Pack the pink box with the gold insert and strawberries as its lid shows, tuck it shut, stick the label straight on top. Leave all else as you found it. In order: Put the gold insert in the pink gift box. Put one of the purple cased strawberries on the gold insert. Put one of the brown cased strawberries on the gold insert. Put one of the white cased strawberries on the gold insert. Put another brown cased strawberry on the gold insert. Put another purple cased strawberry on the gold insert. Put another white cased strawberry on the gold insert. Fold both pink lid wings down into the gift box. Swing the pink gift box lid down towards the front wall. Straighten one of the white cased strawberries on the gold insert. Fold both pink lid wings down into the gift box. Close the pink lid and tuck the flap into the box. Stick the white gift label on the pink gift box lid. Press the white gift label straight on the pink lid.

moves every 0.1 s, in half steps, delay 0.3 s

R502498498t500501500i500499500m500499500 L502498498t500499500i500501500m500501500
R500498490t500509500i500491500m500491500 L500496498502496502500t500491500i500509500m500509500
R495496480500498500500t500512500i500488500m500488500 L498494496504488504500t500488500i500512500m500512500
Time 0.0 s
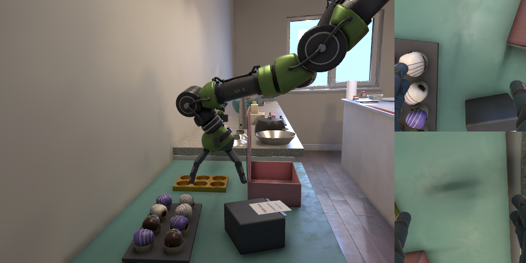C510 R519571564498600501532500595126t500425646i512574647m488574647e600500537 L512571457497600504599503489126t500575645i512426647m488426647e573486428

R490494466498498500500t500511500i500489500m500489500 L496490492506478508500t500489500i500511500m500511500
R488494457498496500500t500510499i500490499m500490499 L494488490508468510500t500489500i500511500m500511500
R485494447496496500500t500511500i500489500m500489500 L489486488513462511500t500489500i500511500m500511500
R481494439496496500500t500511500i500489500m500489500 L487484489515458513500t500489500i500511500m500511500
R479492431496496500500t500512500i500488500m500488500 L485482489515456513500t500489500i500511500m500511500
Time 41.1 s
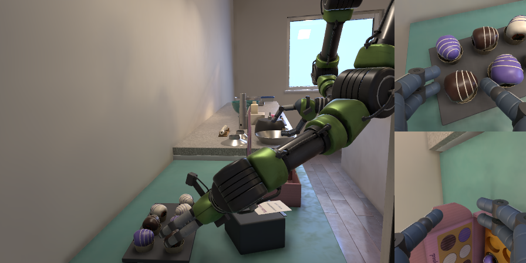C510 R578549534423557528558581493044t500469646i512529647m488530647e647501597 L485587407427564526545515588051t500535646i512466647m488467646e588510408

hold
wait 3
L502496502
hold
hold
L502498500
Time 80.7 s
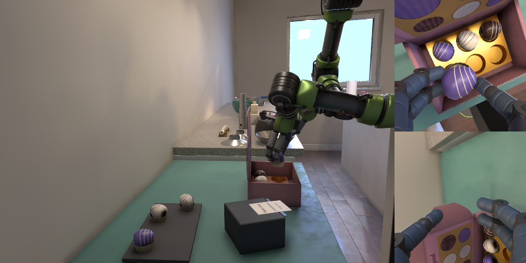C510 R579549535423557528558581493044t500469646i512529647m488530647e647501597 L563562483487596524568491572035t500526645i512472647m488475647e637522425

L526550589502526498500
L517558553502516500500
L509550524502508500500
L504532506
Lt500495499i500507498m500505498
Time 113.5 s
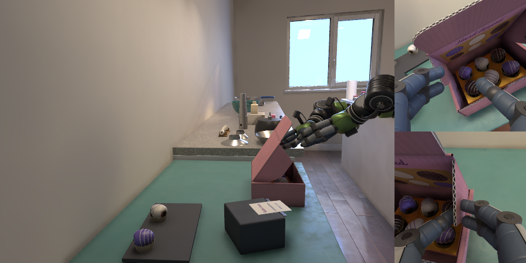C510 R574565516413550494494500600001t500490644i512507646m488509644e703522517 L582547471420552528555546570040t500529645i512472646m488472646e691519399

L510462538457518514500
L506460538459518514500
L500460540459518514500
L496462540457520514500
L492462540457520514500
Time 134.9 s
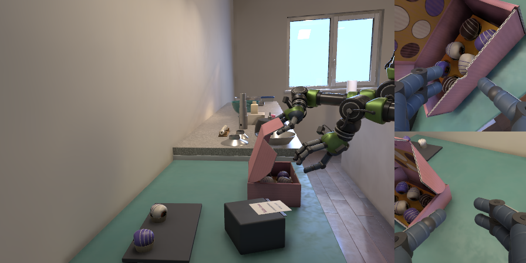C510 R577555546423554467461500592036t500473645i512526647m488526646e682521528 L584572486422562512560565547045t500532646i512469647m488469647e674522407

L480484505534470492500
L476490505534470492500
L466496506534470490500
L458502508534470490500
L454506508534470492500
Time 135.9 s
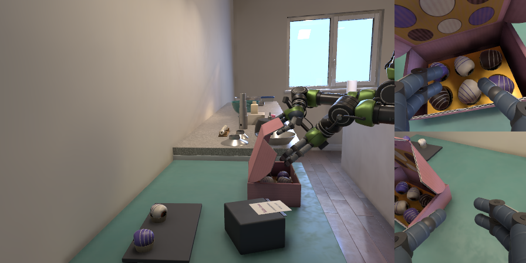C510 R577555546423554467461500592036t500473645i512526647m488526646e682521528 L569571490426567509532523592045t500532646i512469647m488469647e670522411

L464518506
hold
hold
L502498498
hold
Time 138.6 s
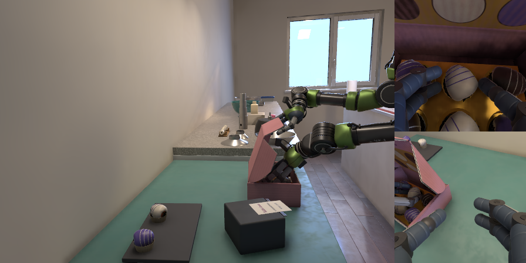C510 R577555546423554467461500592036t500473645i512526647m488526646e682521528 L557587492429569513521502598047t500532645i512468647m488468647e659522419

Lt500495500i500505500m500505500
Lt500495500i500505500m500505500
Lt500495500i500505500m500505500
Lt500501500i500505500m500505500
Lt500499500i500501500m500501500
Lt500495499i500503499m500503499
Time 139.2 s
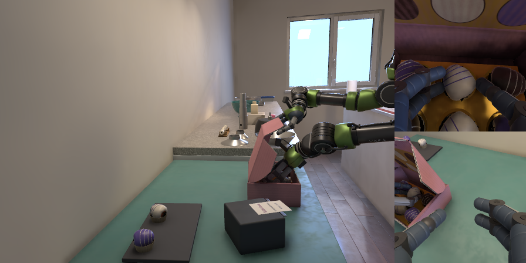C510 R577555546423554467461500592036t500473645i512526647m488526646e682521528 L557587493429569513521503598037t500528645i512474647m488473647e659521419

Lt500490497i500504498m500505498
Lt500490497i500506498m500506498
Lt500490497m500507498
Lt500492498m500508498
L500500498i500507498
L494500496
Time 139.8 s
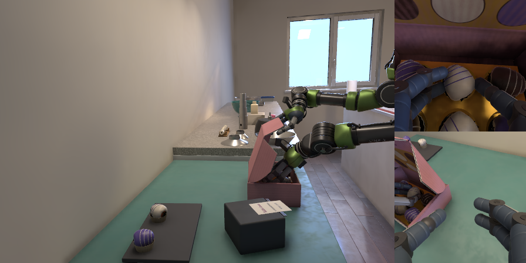C510 R577556546423554467461500592036t500473645i512526647m488526646e682521528 L557587493429569513521503598033t500525645i512476646m488475647e659521419

L486498497
L482498497
L478498497
L478498497
L482498497
hold
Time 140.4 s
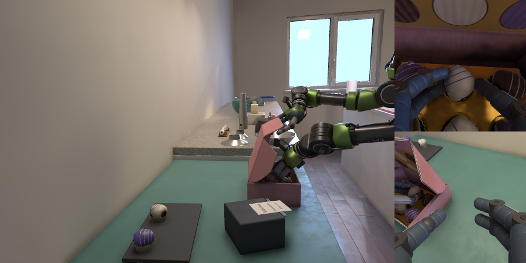C510 R577555546423554467461500592036t500473645i512526647m488526646e682521528 L555587492429569513521503598032t500525645i512477646m488475646e658521420

L496498498
hold
hold
hold
hold
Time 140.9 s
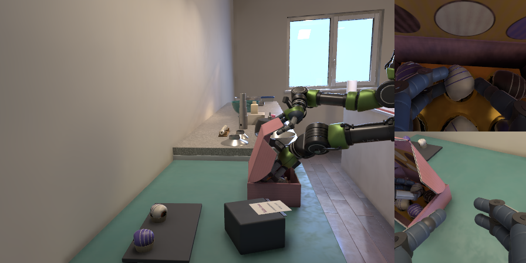C510 R577555546423554467461500592036t500473645i512526647m488526646e682521528 L552587492429569513521502598032t500525645i512477646m488475646e656521421

Lt500494499i500504499m500505499
Lt500498500i500501500m500502500
Lt500501500i500499500m500499500
Lt500502500i500498500m500498500
Lt500503500i500497500m500496500
Lt500503500i500496500m500496500
Li500497500
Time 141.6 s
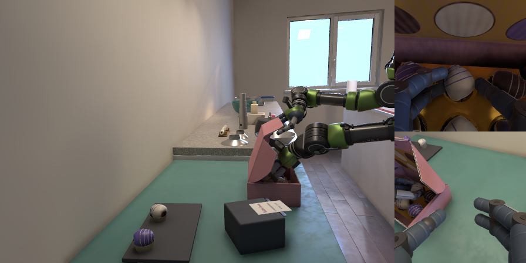C510 R577555546423554467461500592036t500473645i512526647m488526646e682521528 L552587492429569513521502598036t500528645i512475646m488474647e656521421

Lm500497500
L502498498
L508488498
L514476495
L524458495
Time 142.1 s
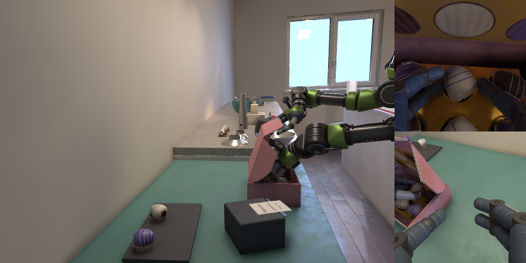C510 R577555546423554467461500592036t500473645i512526647m488526646e682521528 L552587492429569513521503598042t500530645i512472646m488470647e656521421

L534446490m500501500
L549438482500504500500i500499500m500501500
L567436471502506502500t500501500i500498500m500500499
L586440456502510504500m500499500
R502498496 L595444441504514506500m500499500
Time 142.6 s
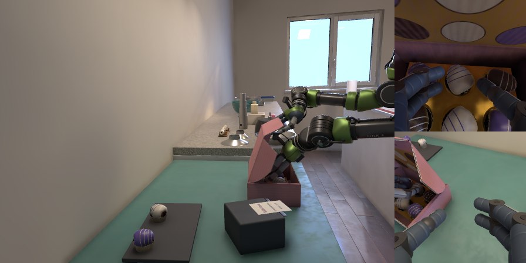C510 R577555546423554467461500592036t500473645i512526647m488526646e682521528 L557579491429569514521503598042t500530645i512472646m488470647e662522417

R499502488 L586450420504522508500
R497506480500498502500 L563452401506530510500
R495510472 L533456390509536512500
R492512468498498504500 L505458388511540514500
R492514462498498504500 L481464389513542515500
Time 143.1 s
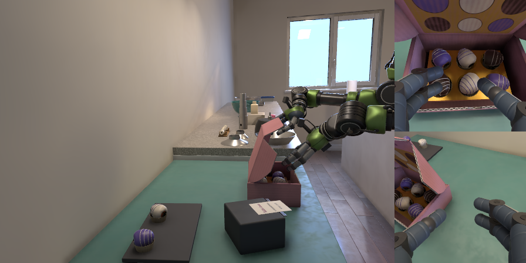C510 R577556545423554466460500592036t500473645i512526647m488526646e682521528 L574567478429566524533501594044t500531645i512470646m488470646e682521404

R492516456498496504500 L463472392513542517500
R492514456498496504500 L441484401511542516500
R492514458498498504500 L424496414509538514500
R494512464498498504500 L421504434507532512500
R496510468 L432506451506524508500
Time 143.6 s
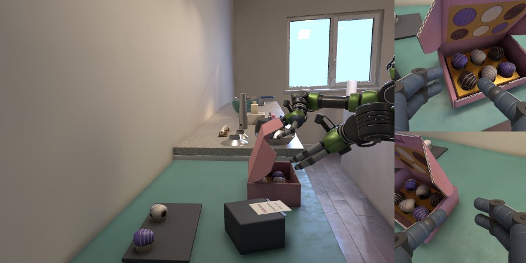C510 R575559536422551464458500591036t500473645i512526647m488526646e683522526 L569560455435555552562499579044t500531645i512470646m488470646e683521411

R499504480 L457504472
L479502487502506502500
hold
L502498500
hold
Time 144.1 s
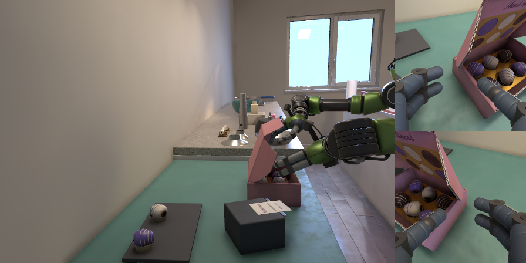C510 R573561531422550463458500591036t500473645i512526647m488526646e684522525 L558561447440550563572499569044t500531645i512470646m488470646e664522411

R500500500
R492498494 L494496508
R479492485 L485492523500502500500t500496500i500503500m500503500
R469488479500498500500 L478486533t500497500
R465488478 L476486537t500498500i500501500m500501500
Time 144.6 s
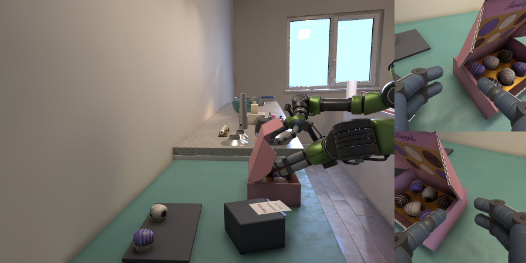C510 R573561531422550463457500591036t500473645i512526647m488526646e684522525 L558561447440550563572499569044t500531645i512470646m488470646e664522411

R465488478 L478486535t500495499i500504499m500504499
R469488477 L480488533t500499500i500501500m500501500
R475488481 L483490527t500497500i500503500m500503500
Lt500500501i500500501m500500501
R496496494 Lt500496500i500503500m500503500
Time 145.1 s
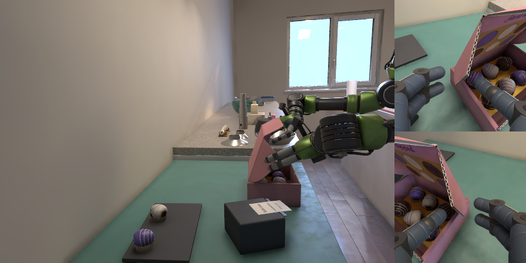C510 R566559527422550462457500590036t500473645i512526647m488526646e679521526 L553559454441550563573499569035t500526645i512474646m488473646e659522411

Lt500502500i500500501m500500501
Lt500502500
Li500499500m500499500
Rt500504500i500495500m500496500 Lt500496501i500505500m500505500
Rt500505500i500494500m500495500 Li500506500m500506500
Rt500505500i500494500 Lt500495500
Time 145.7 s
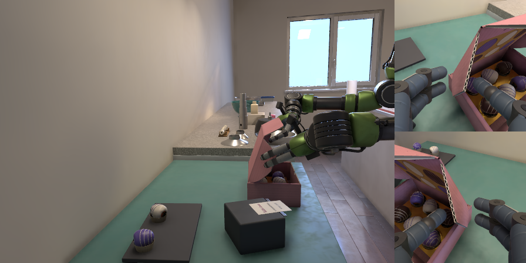C510 R564558525422550462457500590036t500473645i512526647m488526646e678521526 L551558456441550563573499569035t500527645i512474647m488474647e658522411

Rt500505500i500494499m500495500 Lt500494500i500506500m500506500
Rt500505500i500494500m500495500 Lt500494500i500506500m500506500
Rt500505500i500494500 Lt500494500i500506500m500506500
Rt500505500i500495500m500495500 Lt500494500i500506500m500506500
Rt500505500i500494500m500495500 Lt500494500i500506500m500506500
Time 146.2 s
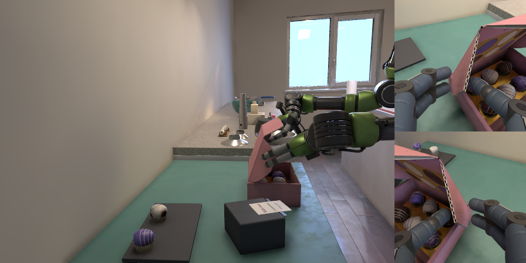C510 R564558525422550462457500590021t500480645i512518647m488519646e678521526 L551558456441550563573499569020t500519646i512482647m488482647e658522411

Rt500505500i500494500m500495500 Lt500494500i500506500m500506500
Rt500505500i500495500m500495500 Lt500494500i500506500m500506500
Rt500505500i500494500m500495500 Lt500494500i500506500m500506500
Rt500505500i500494500m500495500 Lt500496498i500503498m500504498
Rt500505500m500495500 Lt500489494i500508496m500510495
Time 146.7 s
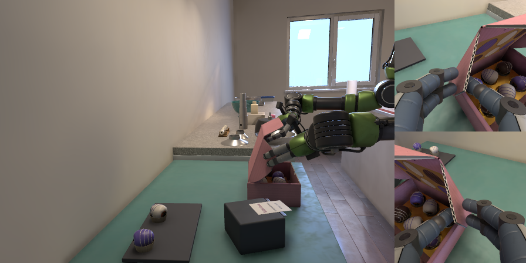C510 R564558525422550462457500590005t500488645i512509647m488512647e678521526 L551558456441550563573499569002t500510646i512491647m488490648e658522411

Rt500504498i500497498m500496498 Lt500482489i500512493m500516491
Rt500512493i500492495m500491495 Lt500480488i500513493m500518491
Rt500519489i500487492m500485492 Lt500481489m500518491
Rt500519489i500486493m500484493 Lt500481490
Rm500484493
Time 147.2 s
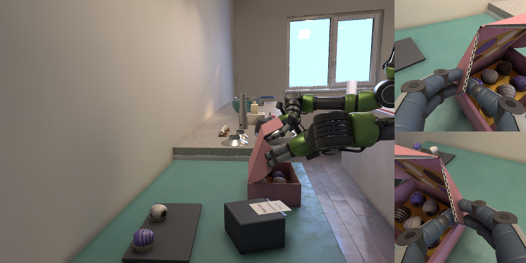C510 R564558525422550462457500590000t500491645i512505646m488510647e678521526 L551558457441550563573500569000t500508645i512496645m488491647e658522411

R502498498500502500500 L504498502500498500500
R499494486500514500500 L507494512500488500500
R499492474498526500500 L509492526500474500500
R498492460498538502500 L512490535500464500500
R498492454500544502500 L514492543500456500500
R498494450500546502500i500484492m500487494 L514494547500454500500
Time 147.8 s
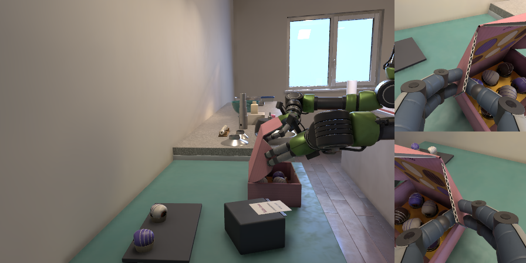C510 R564558524420550468462500593000t500492644i512505646m488509646e681521524 L551558458437550559568500573000t500508644i512495645m488492646e661522411

R496494450500544502500 L514494547502456502500i500516493m500514494
R496496462498530502500i500481491m500489495 L512496535502470502500i500518492
hold
Ri500481492m500491496 Li500518493m500512495
hold
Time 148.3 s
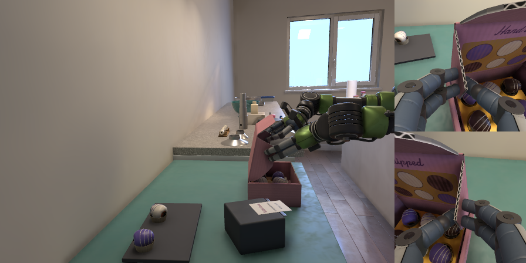C510 R562557516414550494493500600000t500492644i512510647m488506645e694522519 L553557466422550537543500590000t500508645i512490646m488494645e673522411

L504498506500502500500
Lt500482490i500520491
hold
hold
R512508491t500517491i500480491 L514508503
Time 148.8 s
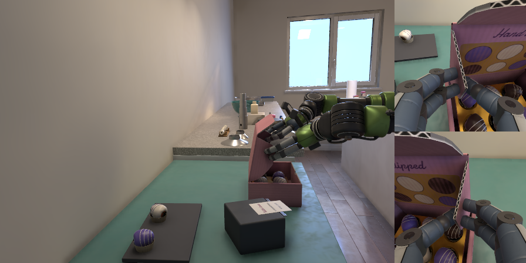C510 R562557515413549496496501600000t500492644i512510647m488506645e695522519 L553557466421550535540499592000t500508645i512490646m488494646e674522410

R524516491 L524516501
R532526492 L532526496i500519492
R534530496 L534532492
R532534500502494498500 L531534488
R530536503 L527536487
R520528503t500518490i500480492m500492496 L520528491i500520492
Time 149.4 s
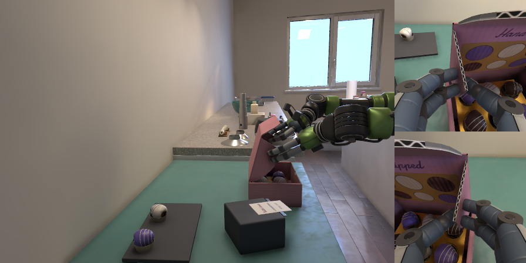C510 R565559515413549496496501600000t500492644i512509646m488506645e698522518 L556559466420549535540500592000t500508645i512491645m488494646e678522409

R512518499500498498500
Li500518493m500513493
hold
hold
Rt500517491i500485494m500492496 L502502502t500486493i500513495m500510495
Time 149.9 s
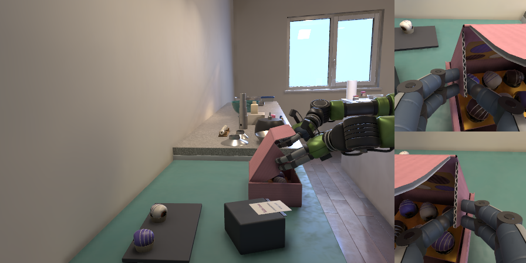C510 R570564516413549495494500600000t500492645i512507645m488506645e700522518 L560564463420549535540500592000t500508645i512493644m488494646e681522409

Rt500514493i500487496m500495498 L504498500t500495498i500505499m500503499
Rt500512495i500489497m500497499 L506494500t500501500i500499500m500499500
Rt500510495i500490497m500498499 L514490497t500502500i500498500m500498500
Rt500509496i500490497 L532480490t500503500i500497500m500497500
Rt500508496i500491497m500498499 L549472482498502500500t500504500i500497500m500496500
Rt500507497i500491498 L559464479490504506500t500512500i500487500m500485499
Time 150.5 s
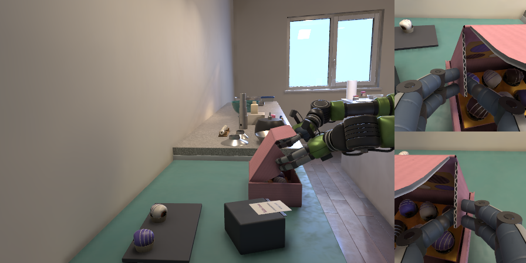C510 R570564516413549495494500600000t500492645i512508646m488507646e701522518 L561563463421550536541500591002t500510645i512490645m488492647e681522409

R502500498i500492498m500498499 L557460481483504511500t500517500i500478500m500480499
L545460488473506517500i500483501
L534462492465506522500i500493501m500492500
Rt500506497 L524464497461506524500
L522464499459508526500i500502500
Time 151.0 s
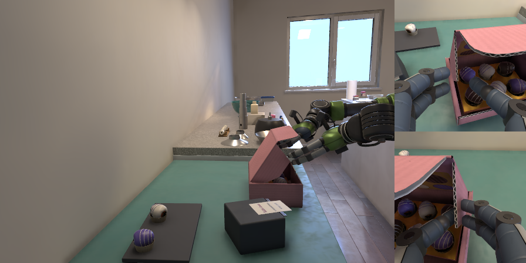C510 R570564516413549495494500600000t500492645i512508646m488508646e700522518 L571557460419549533543509590036t500526645i512472646m488474646e692519406

L522464501459508526500
L522464503459508526500i500501500
Rm500499499 L520468509459508524500
L519470513459508524500
L519472519459508524500
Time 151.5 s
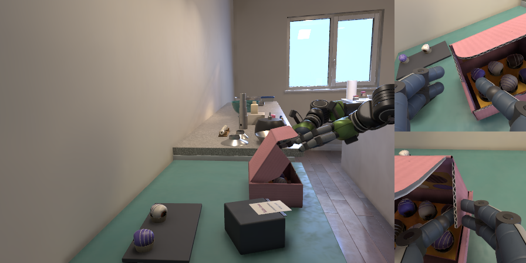C510 R570564516413549494494500600000t500491645i512508646m488508646e700522518 L576548460412541524542545578040t500529645i512472646m488472646e697518401

L519476523459508524500
L517478529459508524500
L516480535459508524500
L514482541459508526500
L512486545459508524500
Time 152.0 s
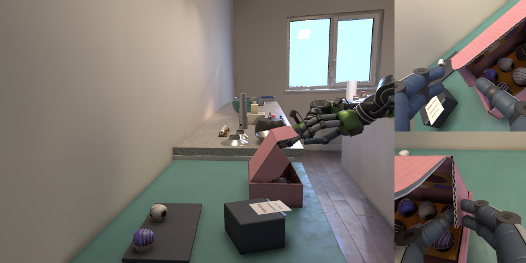C510 R570564516413550494494500600000t500491645i512508646m488508645e700522518 L580543464407532518536573558040t500529645i512472646m488472646e695517394

L512488549459508524500
L512488551459508524500
L512488551459508524500
L512488551459508524500
L512488549459508522500
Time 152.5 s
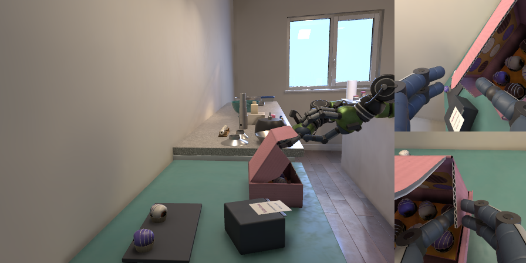C510 R570564516413550494494500600000t500491645i512508646m488508645e700522518 L582540473404522516526590534040t500529645i512472646m488472646e686519392

L512490547461508522500
L510492540467508518500
L510492532475506515500
L507496518484504509500
hold
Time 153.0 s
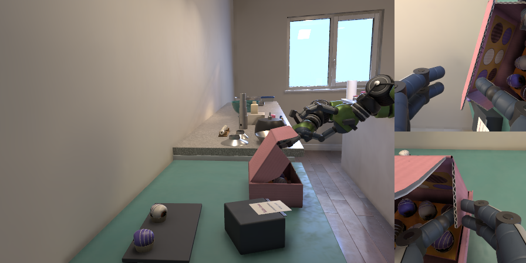C510 R570564516413550494494501600000t500491645i512508646m488508645e700522518 L584538484402510517511599504040t500529645i512472646m488472646e677521397

hold
hold
L502516498500498508500t500496500i500504500m500503500
L498532498503496514500t500495500i500505500m500504500
Rm500499500 L484538501503496516500
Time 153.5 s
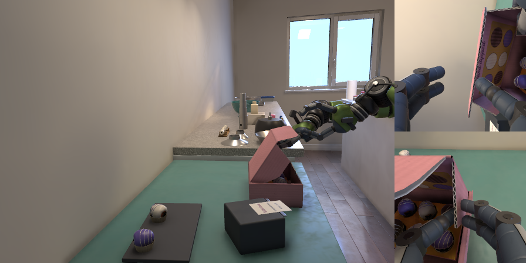C510 R570564516413550494494501600000t500491645i512508646m488508645e700522518 L584538486402508518508600499040t500529645i512472646m488472646e676521399

L466532504t500495500i500505500m500504500
L452522506t500495500i500505500m500504500
L448516506i500505500m500504500
L462510504t500495500i500505500m500504500
Lt500495500i500505500m500504500
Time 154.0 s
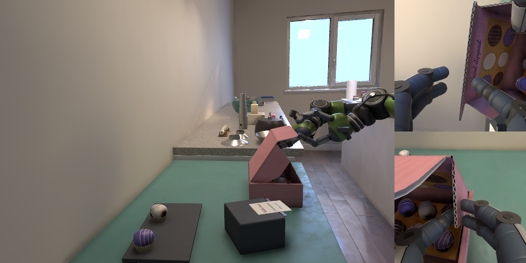C510 R570564516413550494494500600000t500491645i512508646m488508646e700522518 L580544487401500516500600500027t500522645i512479646m488477646e675522401

Li500505500m500504500
Lt500495500i500505500m500504500
Lt500495500i500505500m500504500
Li500505500m500504500
Lt500495500i500505500m500504500
